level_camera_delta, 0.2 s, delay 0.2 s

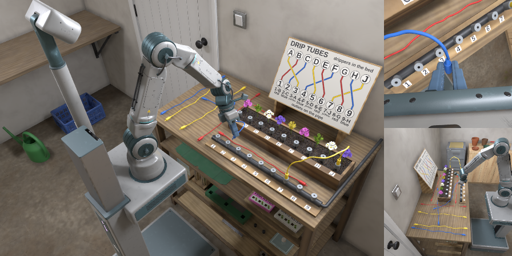R 98 1000 1034, 24 93 -28, 30 -34 -89, 13. Base. Camera 1149, -6 68 73, 100 9 0

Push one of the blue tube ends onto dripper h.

R603472449511492469488 B500500500
